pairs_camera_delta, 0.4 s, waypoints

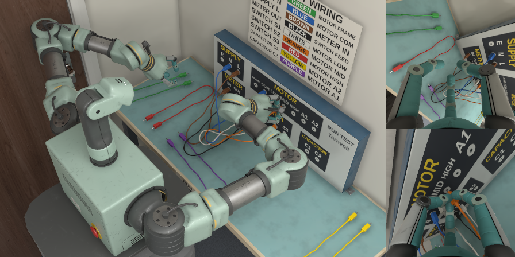R 278 -66 1680, 68 -2 74, -41 82 40, 2, tips 0 -4 142, 11 4 144, -11 5 144. L -75 -192 1799, 49 16 85, 53 -84 -15, 30, tips 0 23 147, 20 -11 146, -20 -11 147. Base. Camera 1411, -3 -67 -75

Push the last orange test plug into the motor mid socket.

R: position x=+8 y=-5 z=+4 rotation rx=+0.1 ry=+0.1 rz=+0.0 grip=+25 thumb thumb_x=+0 thumb_y=+13 thumb_z=-8 index index_x=-37 index_y=-12 index_z=-32 middle middle_x=+38 middle_y=-14 middle_z=-34 | L: position x=+0 y=+0 z=+0 grip=-1 thumb thumb_x=+0 thumb_y=+0 thumb_z=-1 index index_x=-1 index_y=+0 index_z=-1 middle middle_x=+1 middle_y=+0 middle_z=-1 | base forward=+0 left=+0 turn_left=+0.0
